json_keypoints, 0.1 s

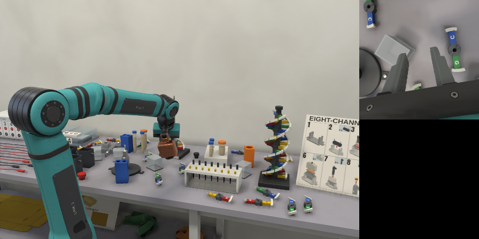R 577 70 116, 35 27 -90, 55 -83 -4, 34. Base. Camera -494 -777 590, 78 57 -25, 58 -81 -1
{"arm": {"points": [534.9, 37.1, 223.8, 562.2, 92.3, 117.4, 591.9, 47.4, 115.3]}, "base": [0.0, 0.0, 0.000]}

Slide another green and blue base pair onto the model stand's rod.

{"arm": {"points": [468.7, 1.3, 201.1, 491.7, 58.0, 94.5, 525.5, 16.2, 93.1]}, "base": [0.1, 0.1, 0.000]}
